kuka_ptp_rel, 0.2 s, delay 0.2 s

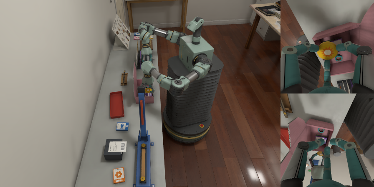R joints 108 29 -83 110 -102 104 83, 427 -48 218, 2 23 -97, -85 52 10, 18, tips 0 -17 147, 15 9 147, -14 8 146. L joints 97 37 -87 105 -123 117 26, 484 170 119, 0 0 -100, 100 -5 0, 49, tips 0 34 136, 27 -16 134, -28 -16 133. Torso joints 264. Base. Camera 748 1263 1175, -13 -71 -69, -97 24 -7

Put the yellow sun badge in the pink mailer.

R: PTP_REL {A1 0.03, A2 -0.05, A3 0.02, A4 0.03, A5 0.00, A6 0.01, A7 0.08}
R: GRIP(18.3)
L: PTP_REL {A1 -0.60, A2 -1.70, A3 0.79, A4 -0.56, A5 -1.10, A6 0.97, A7 -1.84}
L: GRIP(33.9)
